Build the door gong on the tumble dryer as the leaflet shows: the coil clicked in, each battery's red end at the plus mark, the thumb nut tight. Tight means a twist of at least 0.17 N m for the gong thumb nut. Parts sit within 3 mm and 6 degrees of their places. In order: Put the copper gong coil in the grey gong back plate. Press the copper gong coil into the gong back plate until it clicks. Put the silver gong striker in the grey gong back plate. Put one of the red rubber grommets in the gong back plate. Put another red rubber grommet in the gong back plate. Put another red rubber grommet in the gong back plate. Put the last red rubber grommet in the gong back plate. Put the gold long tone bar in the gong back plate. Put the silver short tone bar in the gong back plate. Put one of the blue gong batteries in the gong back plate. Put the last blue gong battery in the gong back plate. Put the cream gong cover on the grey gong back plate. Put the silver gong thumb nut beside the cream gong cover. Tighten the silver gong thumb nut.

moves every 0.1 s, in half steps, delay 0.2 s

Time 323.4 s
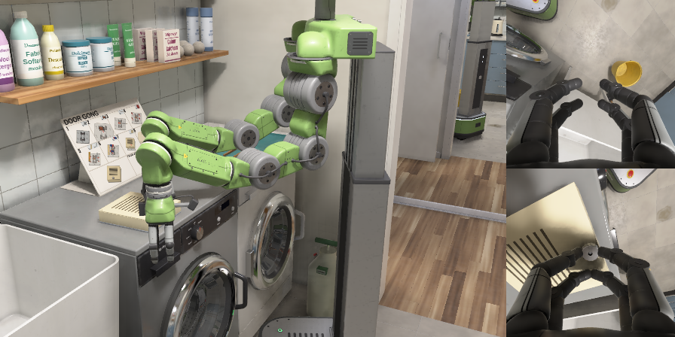C520 R425664626496600495573500431018t519483646i518517646m482506642r482494642e490620672 L445655533502600491514491401025t518520646i518480647m482480646r482520646e503617583

R504498519500618500500
R506498519500618500500
R510498517500618500500
R512498515500616500500
R515498512500616500500t500512495i500482493m500494498r500506498
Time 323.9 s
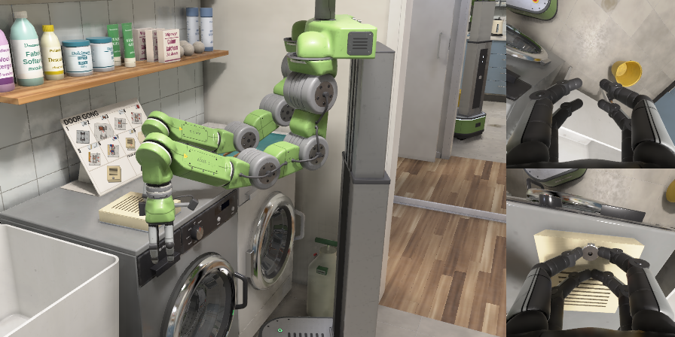C520 R424664631494600503463500407018t519483646i518517646m482506642r482494642e490622672 L445655533502600491514491401025t518520646i518480647m482480646r482520646e503617583

R517498510500618500500
R517498506500606500500
R514498503500582500500
R510498501500554500500t500511496i500484494m500495498r500505498
R506498503500526500500m500496498r500504498
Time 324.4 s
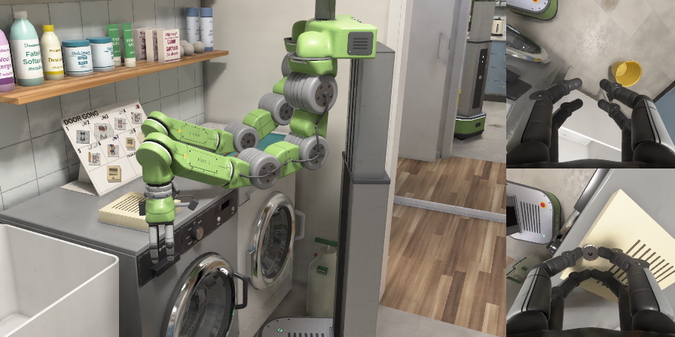C520 R428664634499600507401500487018t518483646i518517646m482506642r482494642e489623672 L445655533502600491514491401025t518520646i518480647m482480646r482520646e503617583

R504498502i499485494
Rt500510496i499486495m500497499r500503499
Ri499486495
Rt500505498i500492497m500498499r500501499
Rt500501500i500499500m500499500r500501500
Rt500499500i500501500m500501500r500499500
Rt500499500i500501500m500502500r500499500
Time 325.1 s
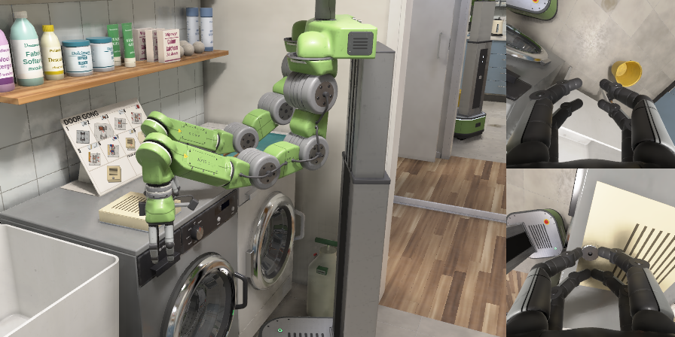C520 R429664634501600507401500512019t518483646i518517646m482507643r482494643e489623672 L445655533502600491514491401025t518520646i518480647m482480646r482520646e503617583

Rt500498500i500502500m500502500r500498500
Rt500497500i500502500m500503500r500497500
Rt500495500i500506500m500510502r500489502
Ri500504500m500512503r500488503
Rm500511503r500489503
Rm500507502r500493502
Rm500504501r500495501
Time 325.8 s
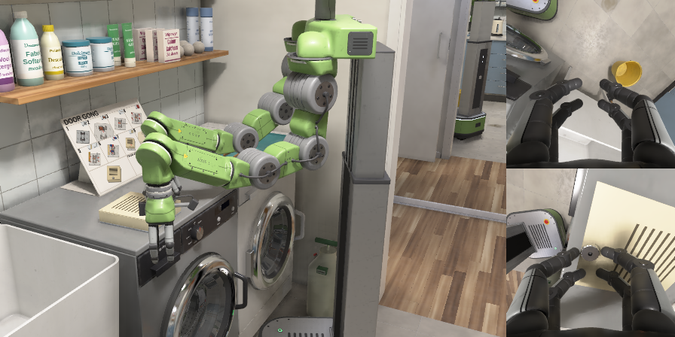C520 R429664634501600507401500512032t518476647i518524646m482518645r482483645e489623672 L445655533502600491514491401025t518520646i518480647m482480646r482520646e503617583

Rm500503500
Rm500502500
hold
R502498502500490502500
R498498502500466500500
R494496501500438500500
